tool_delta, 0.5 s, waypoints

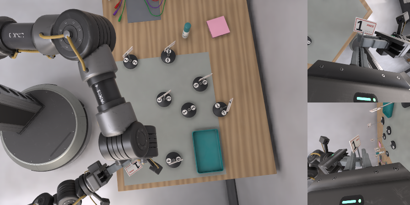R -84 838 -49, 85 -5 52, 0 99 11, 19. L -93 825 -18, -32 94 -10, -79 -32 -53, 3. Camera 1037, 0 99 15, 100 0 0

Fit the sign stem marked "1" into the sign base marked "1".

R500500500500500500481 L501499500500500500497
